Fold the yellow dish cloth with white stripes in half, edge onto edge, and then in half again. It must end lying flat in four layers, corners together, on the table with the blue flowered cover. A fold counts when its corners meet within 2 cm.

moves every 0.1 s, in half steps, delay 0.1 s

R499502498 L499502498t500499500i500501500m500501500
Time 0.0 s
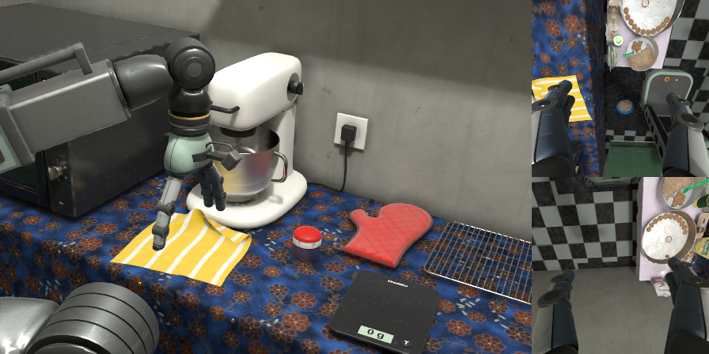C525 R475622318500600500548500588126t500425646i512574647m488574647e451568322 L474616456500600500453500412126t500575645i512426647m488426647e451564449

L499508511500512500500t500497501i500503501m500503501
L496520528500532500500t500489504i500509503m500509503
L493532550500552500500t500496501i500503501m500503501
L492538560500564500500t500490503i500508502m500508502
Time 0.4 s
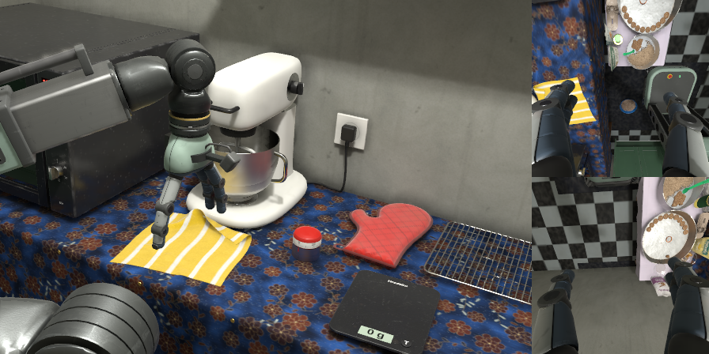C525 R475622318500600500548500588126t500425646i512574647m488574647e451567322 L473618458500600500444500417121t500569648i512431648m488431648e451565450

L492542567500568500500t500501500i500499500m500499500
L493546571500570500500t500494501i500505501m500505501
L492550575502570499500t500507497i500495498m500495498
L490556582502570499500
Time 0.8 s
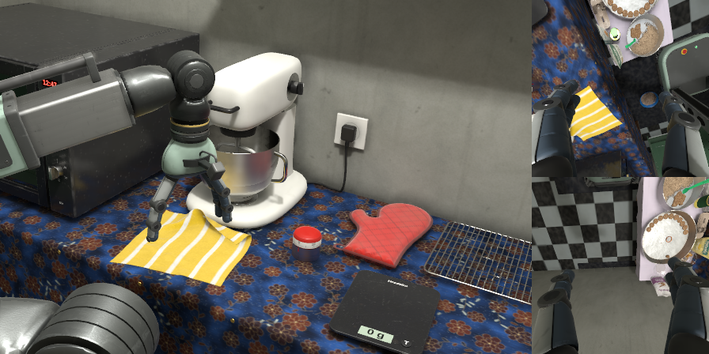C525 R475622318500600500548500588126t500425646i512574647m488574647e451568322 L472625470500600499417499444114t500565649i512434649m488434649e450570459

L488562591502564499500
L489568599500556500500
L488574605500542500500
L489576607500526500500
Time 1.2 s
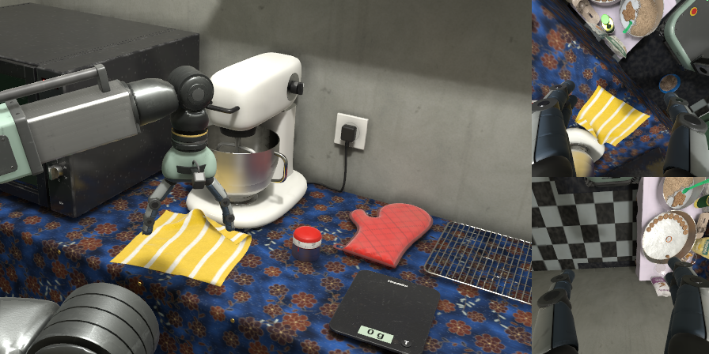C525 R475622318500600500548500588126t500425646i512574647m488574647e451568322 L471635485500600500403500477126t500572646i512429647m488429647e449578471

L489578607
L488578605
L488580603
L488582603
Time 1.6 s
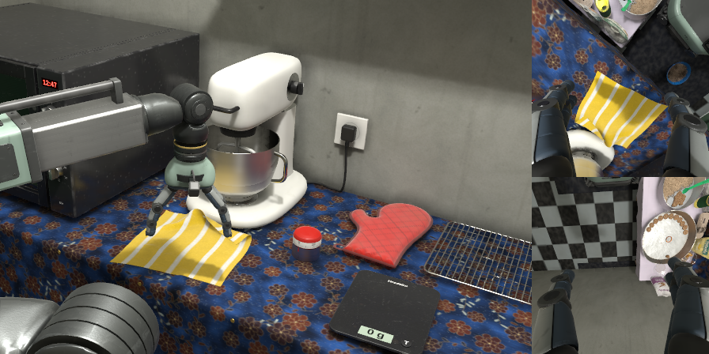C525 R475622318500600500548500588126t500425646i512574647m488574647e451568322 L469648503500600499401500485126t500573646i512429647m488429647e449588487

L487584601
L489584599
L490576588
L492562573
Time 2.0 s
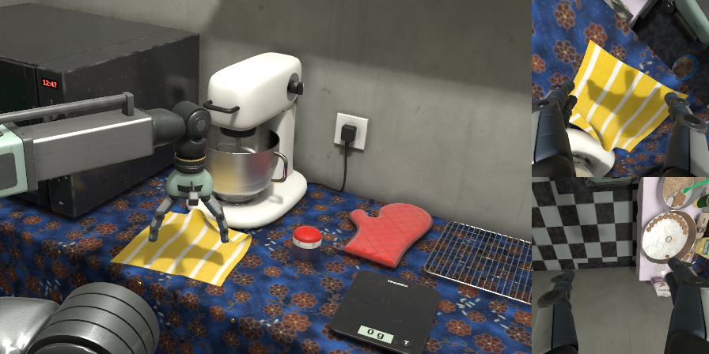C525 R475622318500600500548500588126t500425646i512574647m488574647e451568322 L467662520500600499401500485126t500573646i512429647m488429647e449600502

L493542550
L497522526
hold
hold
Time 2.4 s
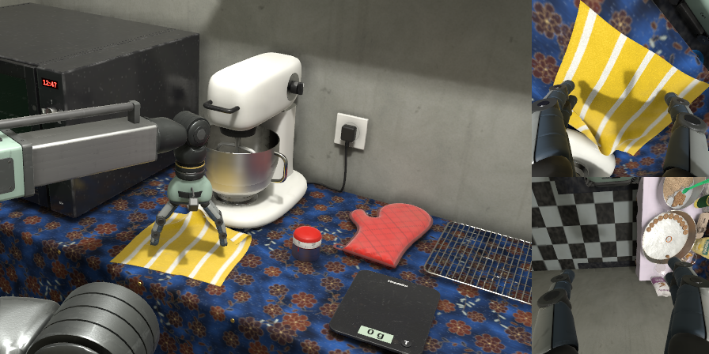C525 R475622318500600500548500588126t500425646i512574647m488574647e451568322 L466669528500600499401500485126t500573646i512429647m488429647e449607511

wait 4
L499500496
hold
hold
hold
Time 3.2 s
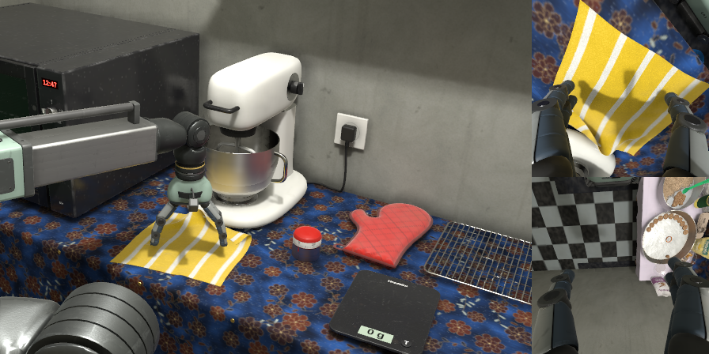C525 R475622318500600500548500588126t500425646i512574647m488574647e451568322 L466669528500600500401500485126t500573646i512429647m488429647e448607511

hold
L499504498
L499508496
L498512494
L498514494
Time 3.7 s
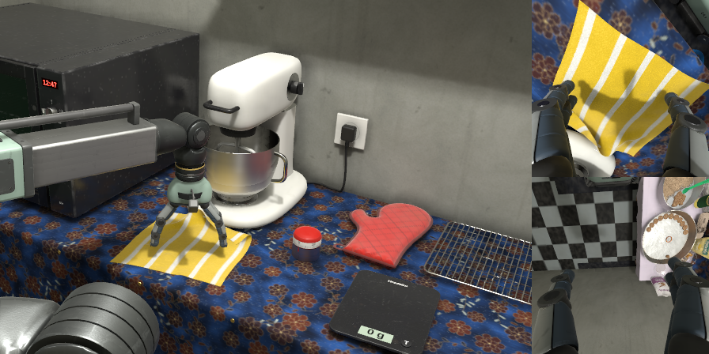C525 R475622318500600500548500588126t500425646i512574647m488574647e451568322 L466670528500600500401500485126t500573646i512429647m488429647e448607511

L499516496
L498516499
L498516499
L498516501
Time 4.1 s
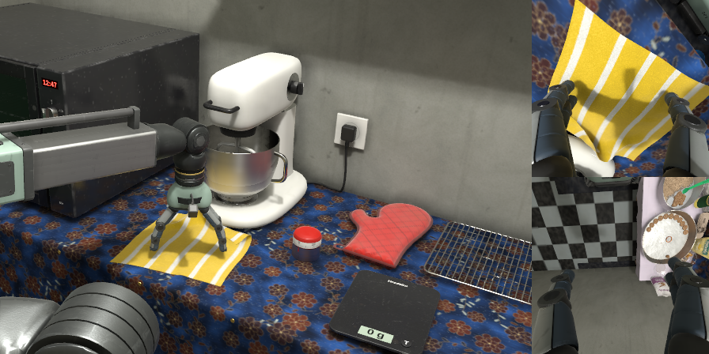C525 R475622318500600500548500588126t500425646i512574647m488574647e451568322 L466672528500600500401500485126t500573646i512429647m488429647e448609510

L499516498
L500516500
L499516498
L499516498
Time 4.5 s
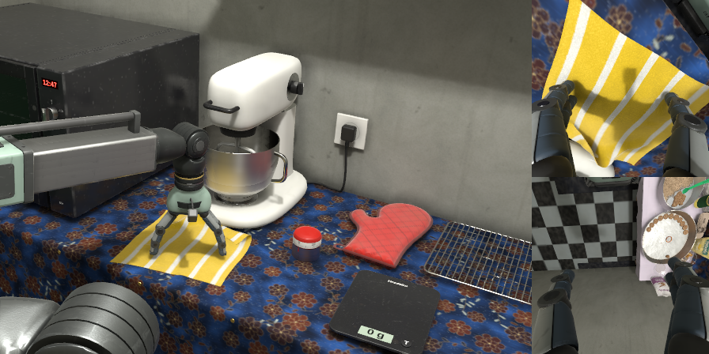C525 R475622318500600500548500588126t500425646i512574647m488574647e451568322 L466675528500600500401500485126t500573646i512429647m488429647e448612510

L499514498
L499514498
L500514500
L499516498
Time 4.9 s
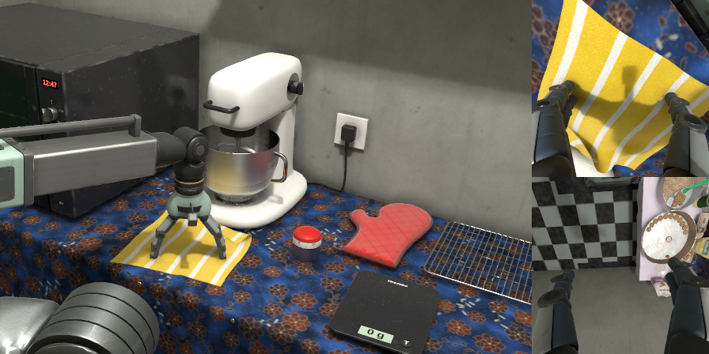C525 R475622318500600500548500588126t500425646i512574647m488574647e451568322 L466677528500600500401500485126t500573646i512429647m488429647e448614510

L499500498
hold
hold
hold
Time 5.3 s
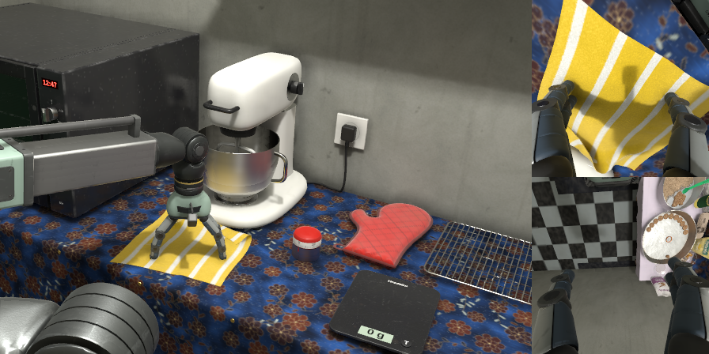C525 R475622318500600500548500588126t500425646i512574647m488574647e451568322 L466677528500600500401500485126t500573646i512429647m488429647e448614510

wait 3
L500502500
L497504497502502499500
L487504489502512499500
L476506480502522499500
L466506474500532500500
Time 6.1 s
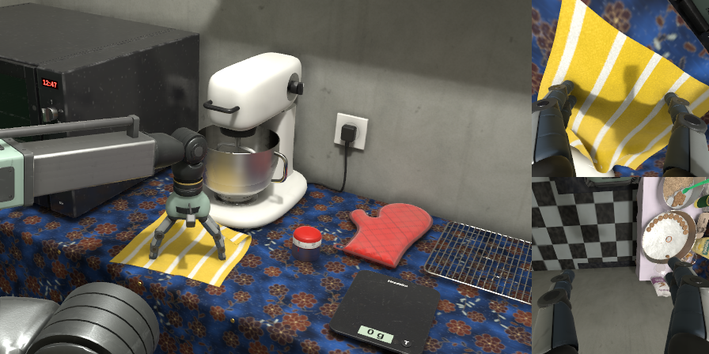C525 R475622318500600500548500588126t500425646i512574647m488574647e451568322 L465677527500600500401500488126t500572646i512428647m488428647e448614510

L461504472500536500500
L458504468500538500500
L458506468500540500500
L458506468500540500500
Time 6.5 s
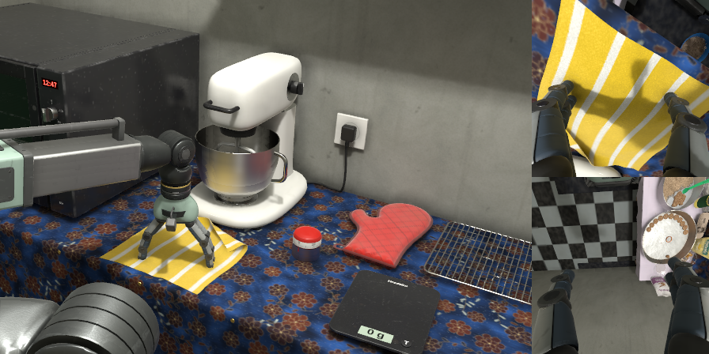C525 R475622318500600500548500588126t500425646i512574647m488574647e451568322 L459677522500600501400500508126t500572646i512428647m488428647e442614505

L458506468500540500500i500501500
L458506468500540500500m500500499
L457506466498540501500t500501499
L458506468498538501500
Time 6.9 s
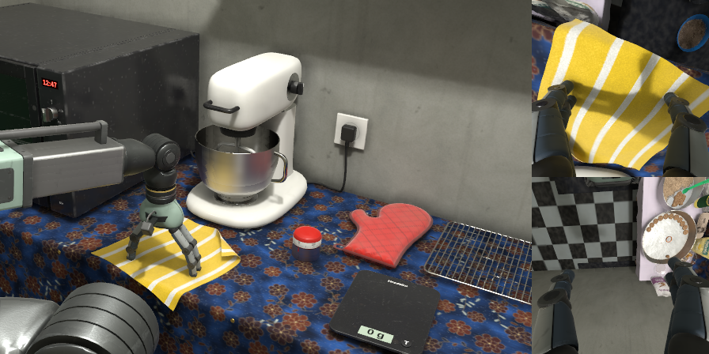C525 R475622318500600500548500588126t500425646i512574647m488574647e451568322 L453677517500600501405500531126t500572646i512428646m488428646e436614500

L463504471498534501500t500502499
L474504480500522500500m500500501
Lt500501500
Lm500501501
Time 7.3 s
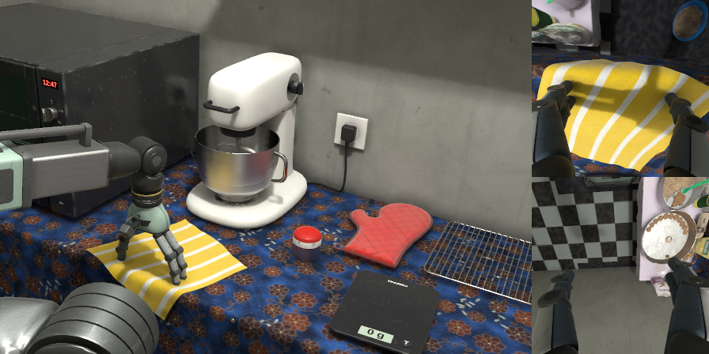C525 R475622318500600500548500588126t500425646i512574647m488574647e451568322 L448677513500600500412500547126t500573645i512428646m488428646e430613496

Li500502501
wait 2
L498486499t500495501i500507501m500506501
L496466501499500502500t500487500i500513500m500513500
L480454512499492502500
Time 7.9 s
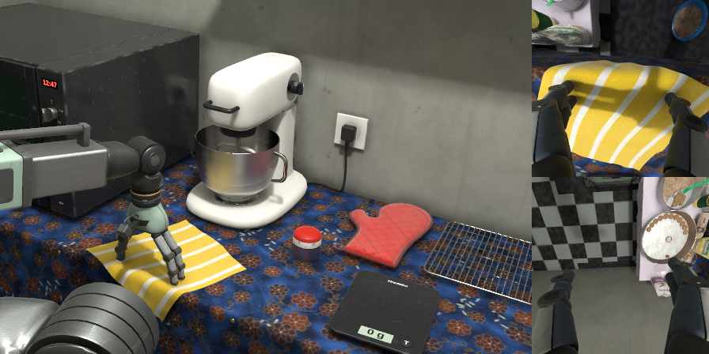C525 R475622318500600500548500588126t500425646i512574647m488574647e451568322 L447676513500600500412500547122t500571646i512432647m488431647e429613495

L463454523498482501500t500491499i500510499m500510499
L443466535500470500500t500494500i500511500m500511500
L433476542500464500500t500495500i500512500m500512500
L428488545500462500500t500494500i500512500m500512500
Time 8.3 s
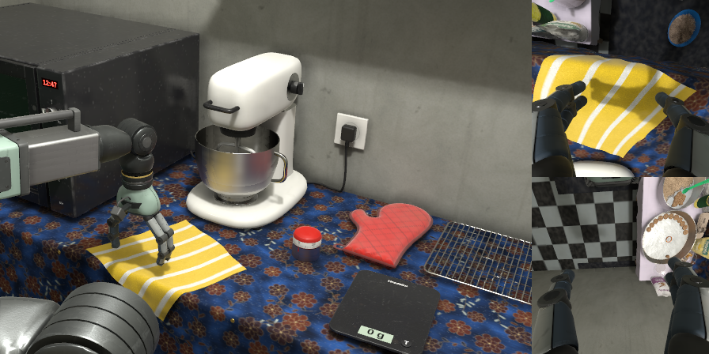C525 R475622318500600500548500588126t500425646i512574647m488574647e451568322 L441669517500600500407500538095t500558645i512447647m488446647e426607498

L424494547500462500500t500493500i500512500m500512500
L424500547501460498500t500492500i500512500m500512500
L424502547501460498500t500491500i500512500m500512500
L431506542501464498500t500491500i500512500m500512500
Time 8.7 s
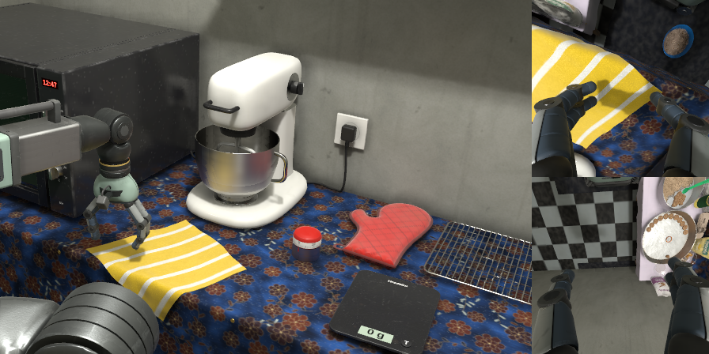C525 R475622318500600500548500588126t500425646i512574647m488574647e451568322 L429668525501600500401501516072t500550645i512461647m488460647e415606504

L440508536499470498500t500491500i500505500m500506500
L461508524499480498500t500491500i500505500m500505500
Lt500488500i500504500m500504500
Lt500492500i500501500m500501500
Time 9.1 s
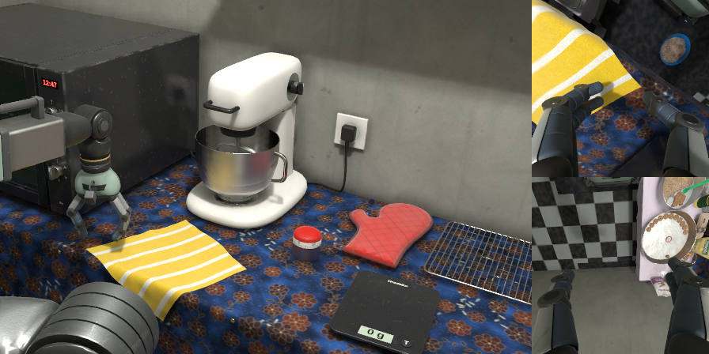C525 R475622318500600500548500588126t500425646i512574647m488574647e451568322 L420669531502600500400502500053t500539645i512469647m488469647e406606509

Lt500488498i500511498m500511498
L499500498t500496500i500501500m500502500
Lt500491498i500508498m500508498
Lt500501501i500497501m500497501
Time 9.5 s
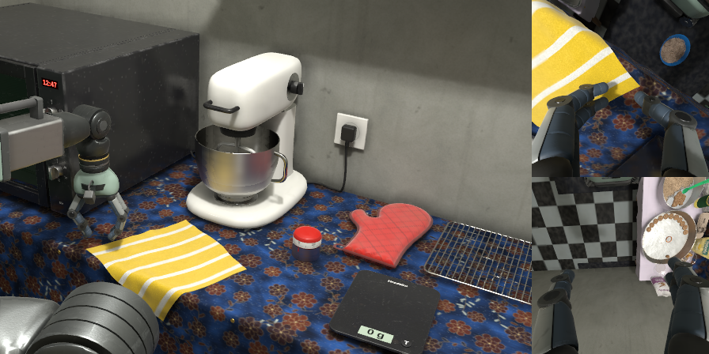C525 R475622318500600500548500588126t500425646i512574647m488574647e451568322 L419669531502600500400502499036t500528645i512475646m488475646e405607510

hold
hold
hold
Li500499500
Lm500499500
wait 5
L501512498
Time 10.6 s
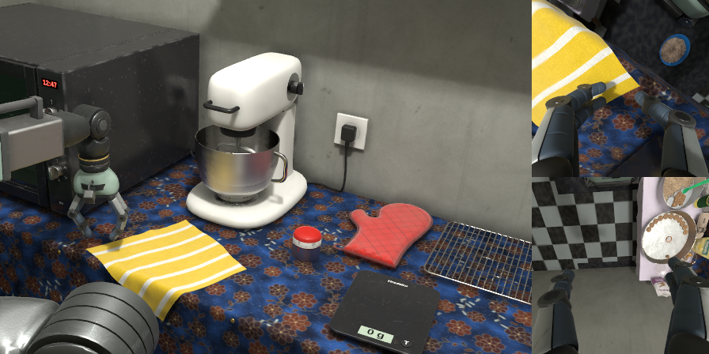C525 R475622318500600500548500588126t500425646i512574647m488574647e451568322 L419669531502600500400502499040t500529646i512472647m488472647e405607510

L503530497
L505548496
L504554499
L502546499
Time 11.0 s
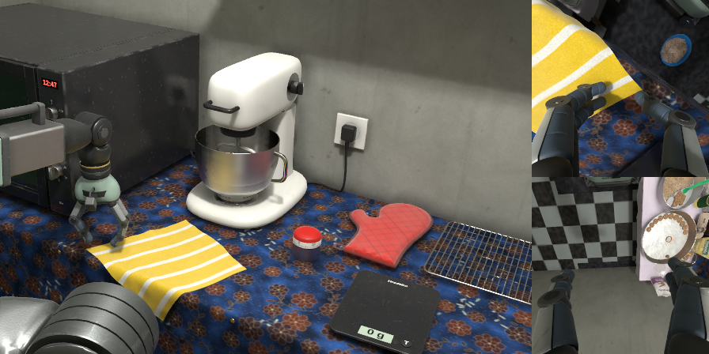C525 R475622318500600500548500588126t500425646i512574647m488574647e451568322 L420674531502600500400502499040t500529646i512472647m488472647e406609510

L500532500
L499518498502500499500
L499516498
L499510498t500499500i500502500m500502500
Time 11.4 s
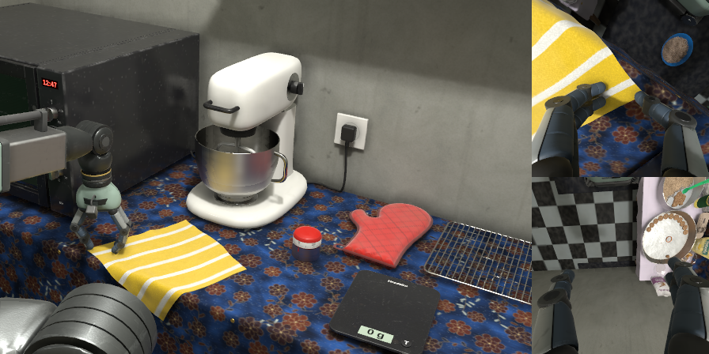C525 R475622318500600500548500588126t500425646i512574647m488574647e451568322 L420677531502600500400502499040t500529645i512472646m488472647e406613510

L502508499t500494499i500506499m500506499
Lt500489498i500509498m500509498
L502506499t500488497i500510498m500509498
Lt500489497i500508498m500507498
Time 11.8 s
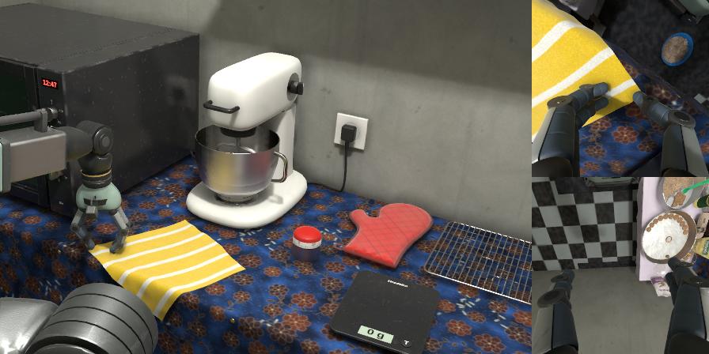C525 R475622318500600500548500588126t500425646i512574647m488574647e451568322 L420677531502600500400502499030t500524644i512477645m488477645e406613509

Lt500492498i500506499m500506499
Lt500495499i500505499m500506499
L499504498t500496500i500505500
Lt500497500i500504500m500504500
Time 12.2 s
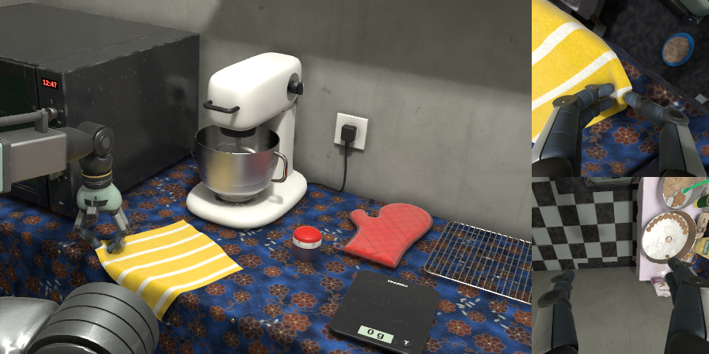C525 R475622318500600500548500588126t500425646i512574647m488574647e451568322 L420677531502600500400502499013t500514641i512484644m488484644e406614509

L501504498t500497500i500504500m500504500
hold
L499506498t500500501i500502500m500501500
Lt500502502i500500501m500500501
Lt500503502i500499501m500498501
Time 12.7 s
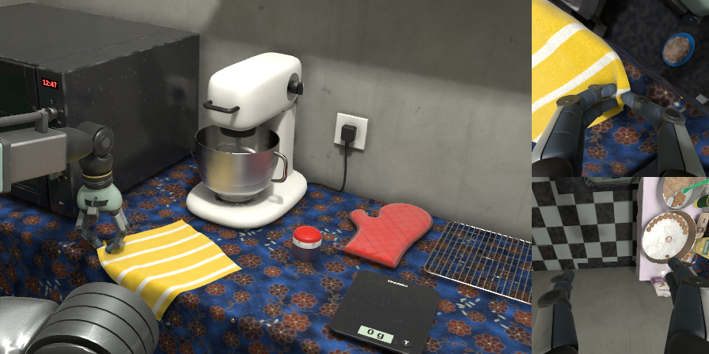C525 R475622318500600500548500588126t500425646i512574647m488574647e451568322 L420677531503600501400503499007t500511642i512487644m488487644e406614509

Lt500504503i500498502m500498502
hold
Lt500501501i500501501m500500501
L500508500
Lt500498500i500503500m500503500
L502506499t500494498i500506498m500506498
hold
Lt500495498i500506498m500506498
Lt500497499
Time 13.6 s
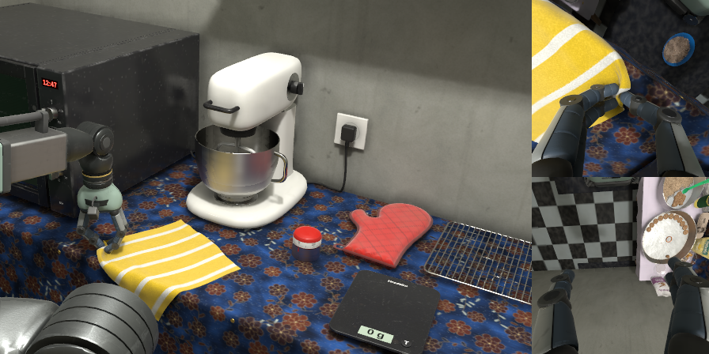C525 R475622318500600500548500588126t500425646i512574647m488574647e451568322 L421677531503600500400503499000t500508642i512491644m488491644e406614509

L501504498i500503500
hold
L502506499t500497500i500503500m500503500
Lt500496499
Lm500503500
Lt500495498i500504499m500504499
hold
L499506498
hold
Lm500504499
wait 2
L502486501499498502500
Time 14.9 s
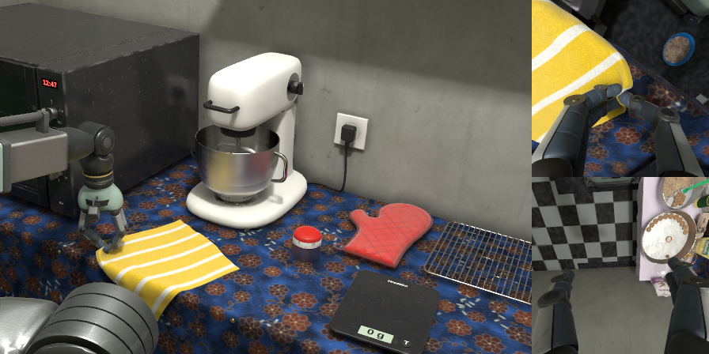C525 R475622318500600500548500588126t500425646i512574647m488574647e451568322 L421677531503600501400503499000t500507642i512494644m488493644e407614509

L507464504497492505500
L520444513497480505500
L533434522499466504500t500494498
L548438530501450502500m500504498
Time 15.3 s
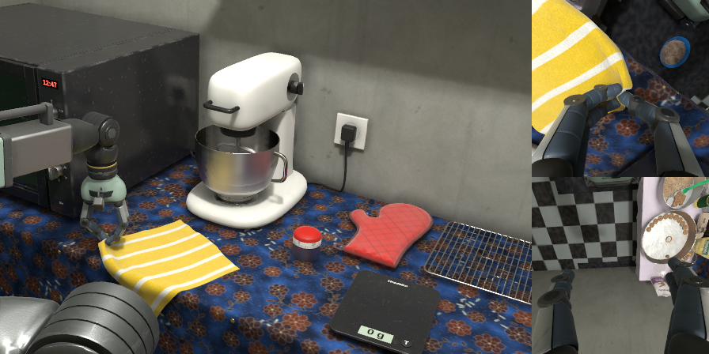C525 R475622318500600500548500588126t500425646i512574647m488574647e451568322 L423671532500600499400500492000t500507642i512494644m488494645e409610511

L558448537501438502500
L564464542500430500500i500505498m500505498
L565478546500426500500
L567490545500426500500
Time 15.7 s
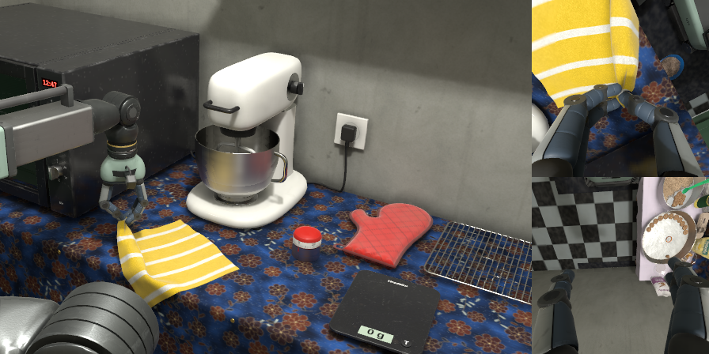C525 R475622318500600500548500588126t500425646i512574647m488574647e451567322 L432663539499600499409499459000t500506643i512494645m488493645e417602517

L567498545500428500500
L564508544502430499500
L557516538502438499500
L540516524502456499500
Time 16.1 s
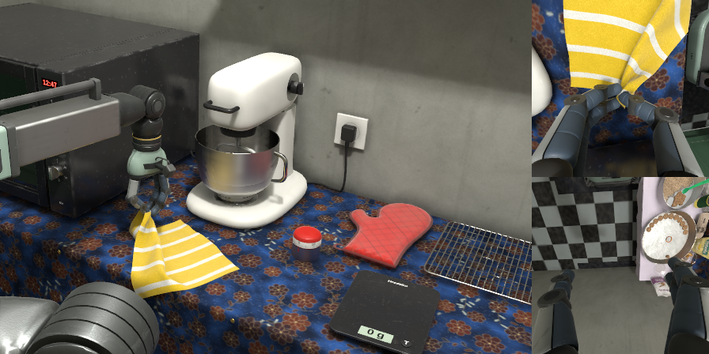C525 R475622318500600500548500588126t500425646i512574647m488574647e451567322 L443663547499600499433499425000t500506643i512494645m488493645e428601526

L520510511
hold
hold
hold
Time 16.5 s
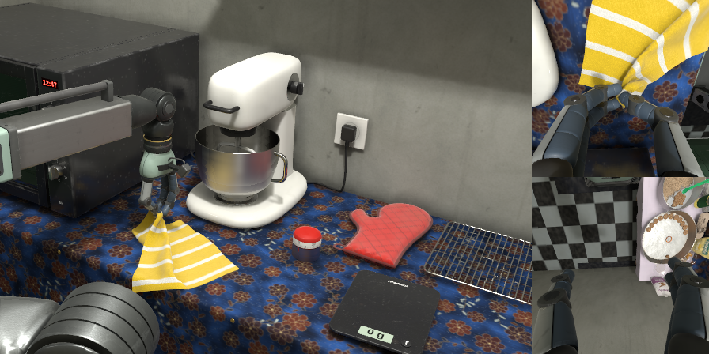C525 R475622318500600500548500588126t500425646i512574647m488574647e451568322 L447664549499600500445499417000t500506643i512494645m488493645e433603529

hold
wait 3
L505510511489482505500
L508522523477466508500
L513534532477458508500
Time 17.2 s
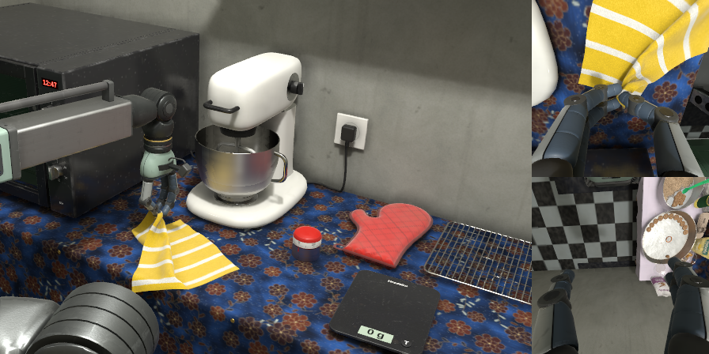C525 R475622318500600500548500588126t500425646i512574647m488574647e451568322 L447665550499600497448497414000t500506643i512494645m488493645e433603529

L515540529487464504500
L515542523498478499500
L515540515505488495500
L511528509t500499499i500501499m500501499
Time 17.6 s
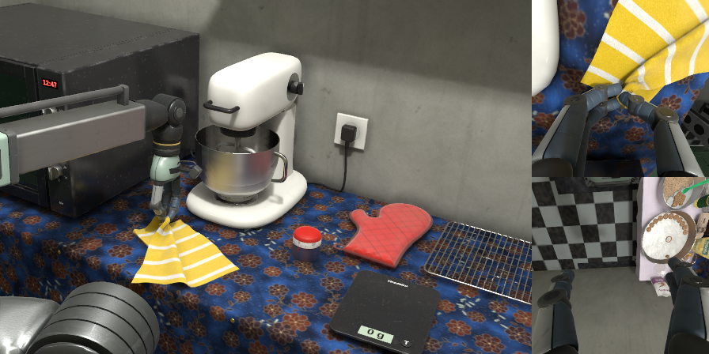C525 R475622318500600500548500588126t500425646i512574647m488574647e451568322 L450671554498599489466489407000t500506643i512494645m488493645e437609540

Lt500508501i500493501m500493501
Lt500513503i500488502m500488502
L499502498t500513503i500488502m500488502
hold
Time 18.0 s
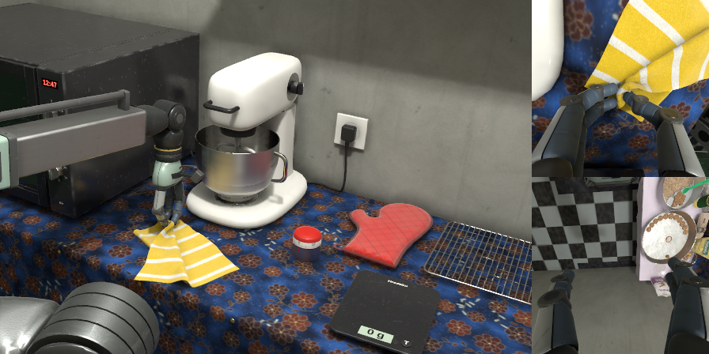C525 R475622318500600500548500588126t500425646i512574647m488574647e451568322 L451674555500600491467491406012t500515645i512486646m488486646e437611540

Lm500497500
Lm500499500
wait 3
L502478501508500500500t500506500i500494500m500494500
L503456497515502500500t500517500i500482500m500482500
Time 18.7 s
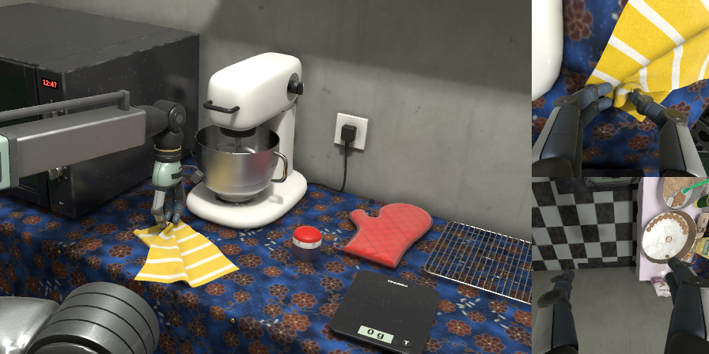C525 R475622318500600500548500588126t500425646i512574647m488574647e451568322 L451674555500600491467491406023t500521646i512481647m488481647e437612540

L502444477516510499500t500522500i500478500m500478500
L497446447512522499500
L491462411508538498500
L486474383504550499500
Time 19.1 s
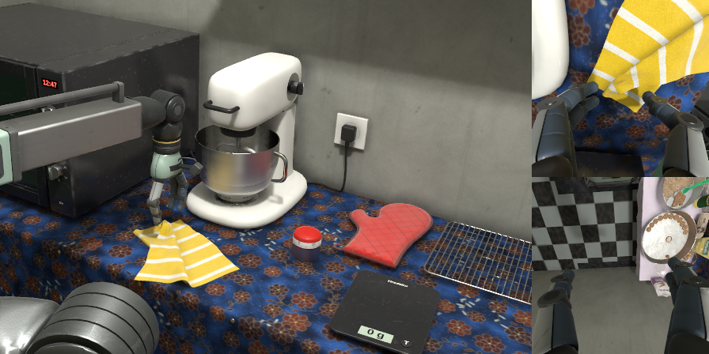C525 R475622318500600500548500588126t500425646i512574647m488574647e451568322 L451665551500600499460499408064t500541646i512460647m488460647e437605533

L485488365502558499500
L483498359500560500500
L483510359499560498500
L482520364501558498500
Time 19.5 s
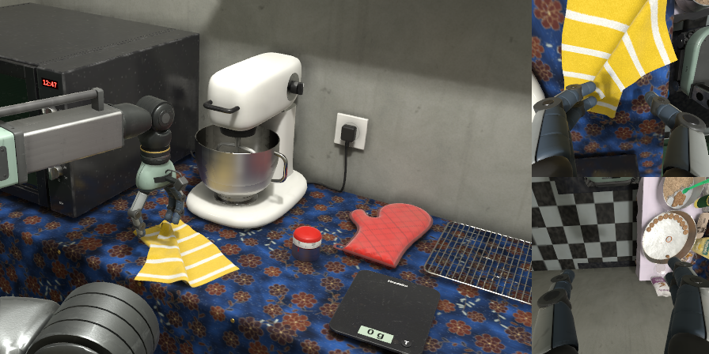C525 R475622318500600500548500588126t500425646i512574647m488574647e451568322 L448663530500600501433501426068t500543646i512458647m488458647e432602513

L485526382501550496500
L489524403503542497500
L494518441501526498500
L498510470
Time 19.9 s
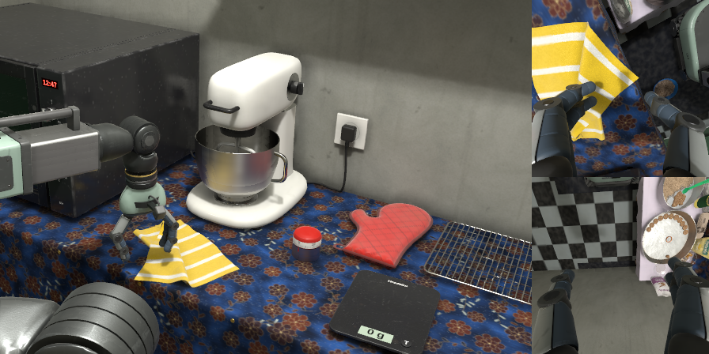C525 R475622318500600500548500588126t500425646i512574647m488574647e451568322 L446667511503600502415503448068t500543646i512458647m488458647e427605493

hold
L499502498
hold
hold
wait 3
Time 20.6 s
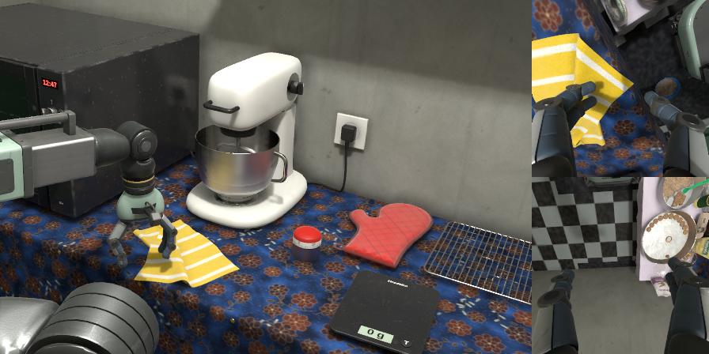C525 R475622318500600500548500588126t500425646i512574647m488574647e451568322 L446668509503600501413503451068t500543646i512458647m488458647e426606490

hold
L497512497506486490500t500497500i500502500m500502500
L494522493512474482500t500488498i500509499m500509499
L491536492514474477500t500495500i500505500m500505500
L492542494516484477500t500495500i500504500m500504500
L495544495515494479500t500487498i500511499m500511499
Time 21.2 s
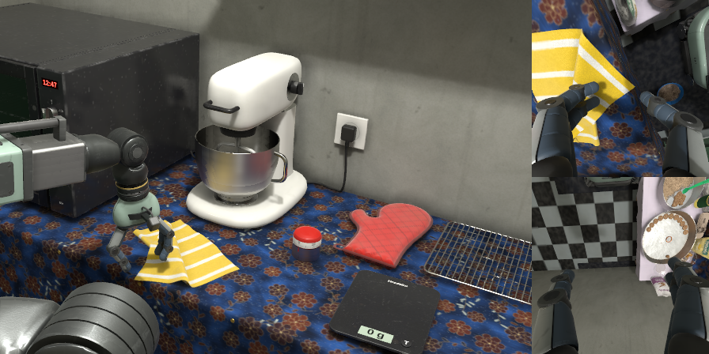C525 R475622318500600500548500588126t500425646i512574647m488574647e451568322 L445670508510599507419512442055t500536645i512464646m488464646e422608486

L495544495515498481500t500495500i500504500m500504500
L495536495514500484500t500503500i500499500m500499500
L495530495511500487500t500507501i500496501m500496501
L497520497507500490500
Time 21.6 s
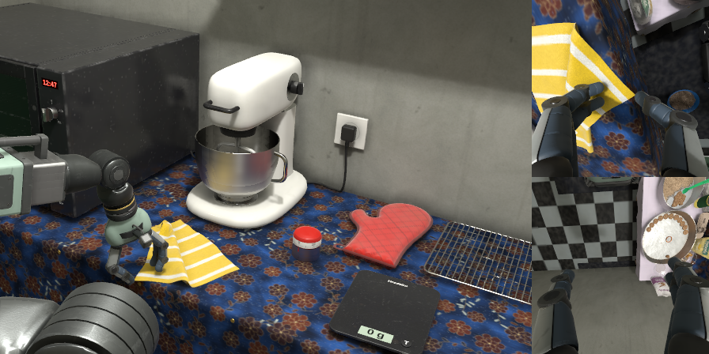C525 R475622318500600500548500588126t500425646i512574647m488574647e451568322 L445677508521597515423526442045t500531645i512469646m488469646e415615481

L499514498t500499500i500501500m500501500
L502508499505500495500t500494499i500504499m500504499
Lt500496500i500504500m500504500
L502506499505500495500t500492499i500508499m500507499
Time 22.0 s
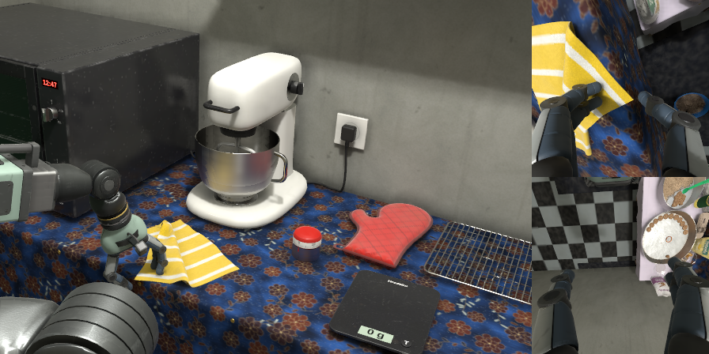C525 R475622318500600500548500588126t500425646i512574647m488574647e451568322 L445679508526595519424532443049t500533645i512467646m488467646e412617479

L502506499505500495500t500498501i500504501m500504501
L504506499504500493500t500497500i500503500m500503500
L503504497505500495500t500489497i500510498m500510498
L503504497505502495500t500498500i500502500m500502500
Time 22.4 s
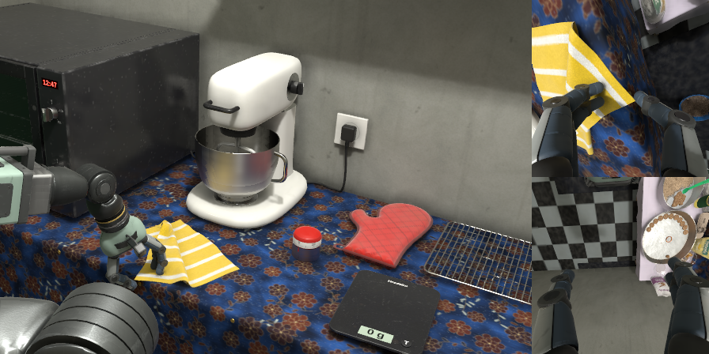C525 R475622318500600500548500588126t500425646i512574647m488574647e451568322 L445680508529593522426537444041t500528645i512469647m488470647e410618477

L503504497505502495500t500491498i500508499m500508499
Lt500486496i500513497m500513497
Lt500488497i500511498m500511498
Lt500494499i500506499m500506499
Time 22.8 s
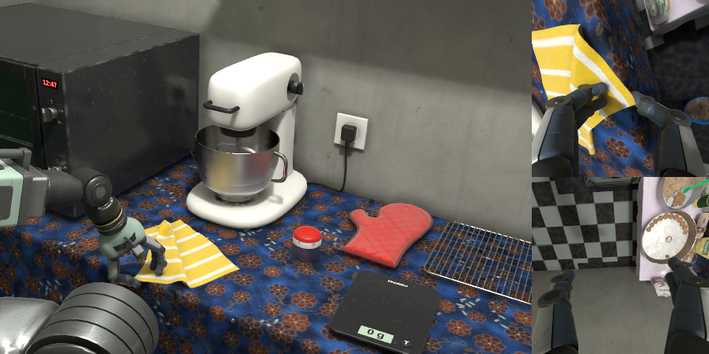C525 R475622318500600500548500588126t500425646i512574647m488574647e451568322 L446680508533591524427541445028t500520644i512475646m488475646e409619476

Lt500498500i500502500m500502500
hold
Lt500498500i500501501m500501501
L502502499499500502500t500497499i500502500m500502500
L502496499495500505500
L502492499493500510500t500496499
